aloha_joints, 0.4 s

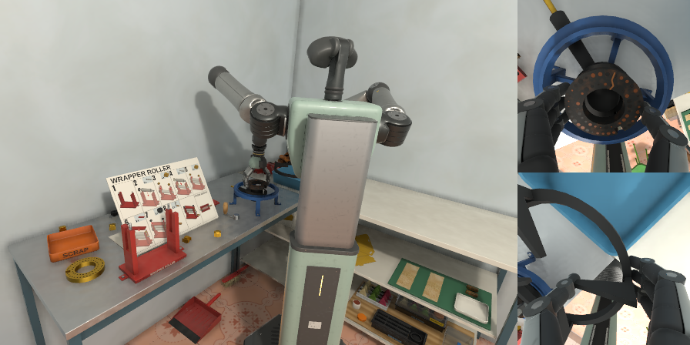R joints 112 12 -128 91 -46 23 -106, 561 -26 163, -2 16 -99, 14 -98 -16, 73, tips 0 -45 145, 23 41 147, 0 46 147, -23 42 147. L joints -55 140 29 132 -46 -2 -85, 384 260 120, -1 0 -100, 32 -95 0, 103, tips 0 61 146, 23 -56 147, 0 -60 147, -23 -55 147. Torso joints 797. Base. Camera -991 229 655, 94 2 -33, 4 -100 6
[-0.954, 2.437, 0.501, 2.305, -0.807, -0.030, -1.486, 0.82, 0.000, 0.061, 0.146, 0.023, -0.056, 0.147, 0.000, -0.060, 0.147, -0.023, -0.055, 0.147, 1.954, 0.204, -2.241, 1.584, -0.808, 0.409, -1.855, 0.58, 0.000, -0.045, 0.145, 0.023, 0.041, 0.147, 0.000, 0.046, 0.147, -0.023, 0.042, 0.147, 0.797, 0.000, 0.000, 0.000]

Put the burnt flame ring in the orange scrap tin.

[-0.591, 2.251, 0.432, 2.362, -0.990, 0.203, -1.524, 0.70, 0.000, 0.025, 0.145, 0.023, -0.035, 0.147, 0.000, -0.038, 0.148, -0.023, -0.035, 0.147, 1.954, 0.222, -2.235, 1.592, -0.796, 0.412, -1.858, 0.46, 0.000, -0.012, 0.138, 0.023, 0.020, 0.144, 0.000, 0.023, 0.145, -0.023, 0.020, 0.144, 0.797, 0.000, 0.000, 0.000]
